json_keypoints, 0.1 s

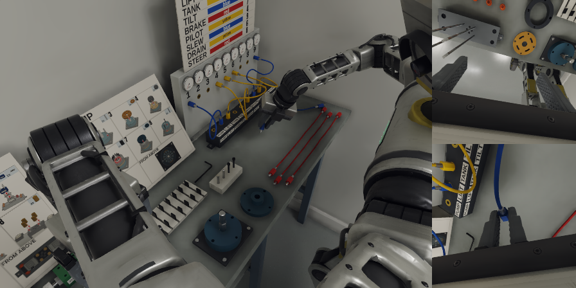R 459 -241 98, 43 1 -90, -76 -54 -37, 15. L 386 406 318, 0 0 -100, 0 -100 0, 110. Base. Camera 117 502 735, 45 -60 -67, -82 -57 -4
{"right": {"points": [407.7, -241.9, 206.8, 472.4, -231.2, 104.8, 445.9, -250.0, 92.0]}, "left": {"points": [386.0, 405.8, 437.6, 386.1, 340.9, 317.6, 386.1, 470.9, 317.6]}, "base": [0.0, 0.0, 0.000]}

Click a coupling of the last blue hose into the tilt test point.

{"right": {"points": [426.6, -233.1, 199.8, 495.7, -245.4, 101.9, 482.2, -259.1, 96.2]}, "left": {"points": [386.1, 406.0, 437.4, 386.2, 341.0, 317.4, 386.2, 471.0, 317.4]}}
